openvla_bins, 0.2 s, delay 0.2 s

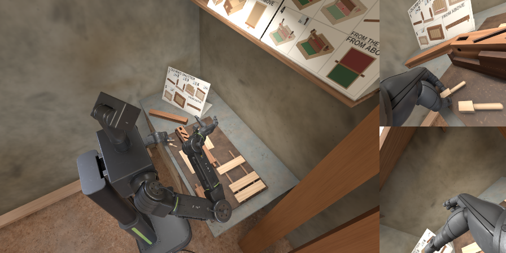R 80 -46 1015, -15 -72 67, 97 3 24, 81, tips 13 -10 103, 18 89 104, 3 90 105, -11 90 102, -24 88 86. L -168 103 1527, 22 60 77, 6 78 -63, 7, tips 13 -25 105, 13 -52 106, 6 -37 53, -8 -36 47, -18 -35 43. Base. Camera 1278, -5 -62 -78

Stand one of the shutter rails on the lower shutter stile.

128 128 128 128 128 128 255 128 128 128 128 128 128 128 128 128 128 128 128 128 128 128 128 128 128 128 128 128 40 128 128 128 128 128 128 127 128 131 128 128 130 128 128 130 128 128 128
